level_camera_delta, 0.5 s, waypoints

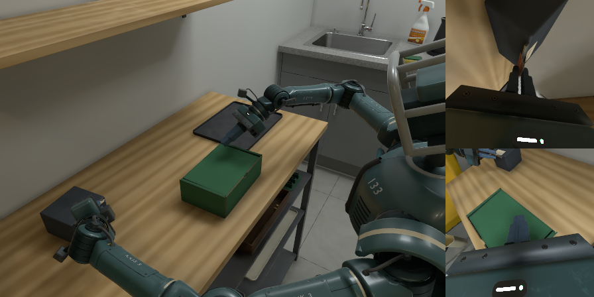R 8 548 863, -75 57 -35, -42 1 91, 0. L -319 593 619, -27 39 88, -42 -87 26, 7. Base. Camera 1558, 0 55 83, 100 0 0

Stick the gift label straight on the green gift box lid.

R500500500500500500504 L499498501500500500497 B500500500
